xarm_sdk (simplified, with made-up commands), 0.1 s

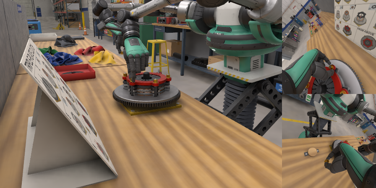R 451 -288 161, 0 1 -100, -64 77 0, 1, tips 15 34 124, 16 57 125, 7 45 63, -10 43 56, -22 42 50. L 520 39 121, 0 0 -100, -8 -100 0, 9, tips 15 -30 125, 15 -64 125, 6 -45 72, -10 -42 63, -21 -39 58. Base. Camera 796 820 342, -35 -88 -32, -93 37 -1
right.set_servo_cartesian([451.1, -288.1, 161.4, 179.8, 0.3, -140.0])
right.set_gripper_position(12)
right.move_thumb(15.2, 34.4, 124.2)
right.move_index(15.9, 57.0, 125.5)
right.move_middle(6.9, 44.5, 62.7)
right.move_ring(-9.8, 42.6, 55.8)
right.move_little(-22.0, 41.9, 50.5)
left.set_servo_cartesian([519.6, 39.2, 121.2, 179.8, -0.2, -4.7])
left.set_gripper_position(82)
left.move_thumb(14.7, -30.0, 124.7)
left.move_index(15.5, -63.9, 125.3)
left.move_middle(6.4, -44.7, 71.8)
left.move_ring(-10.1, -41.8, 63.4)
left.move_little(-20.9, -38.7, 58.4)
base.move(0.0, 0.0, 0.0)

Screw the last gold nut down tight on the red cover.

right.set_servo_cartesian([449.9, -288.2, 160.8, 179.7, 0.2, -140.0])
right.set_gripper_position(0)
right.move_thumb(16.7, 48.3, 119.4)
right.move_index(18.1, 43.5, 120.5)
right.move_middle(6.8, 44.0, 63.2)
right.move_ring(-9.9, 42.4, 56.0)
right.move_little(-21.5, 41.5, 51.3)
left.set_servo_cartesian([516.6, 38.0, 120.8, 179.7, -0.1, 19.4])
left.set_gripper_position(84)
left.move_thumb(14.8, -29.5, 124.7)
left.move_index(15.3, -63.2, 125.2)
left.move_middle(6.3, -44.7, 73.4)
left.move_ring(-10.6, -41.8, 64.3)
left.move_little(-20.6, -38.8, 58.5)
base.move(0.0, -0.1, 0.0)
